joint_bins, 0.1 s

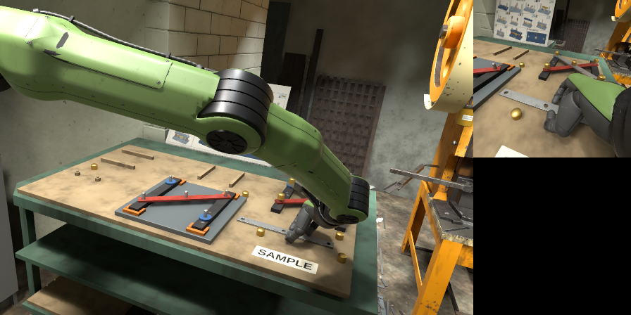R joints -47 82 46 52 115, 293 -659 8, 16 44 -89, 94 -34 0, 7, tips 18 31 106, 18 62 108, 6 43 71, -10 40 63. Torso joints 689. Base. Camera -392 -503 427, 94 -3 -34, 1 -99 10

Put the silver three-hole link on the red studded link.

128 128 128 128 128 0 128 130 128 128 127 128 128 128 128 128 128 128 134 128 128 128
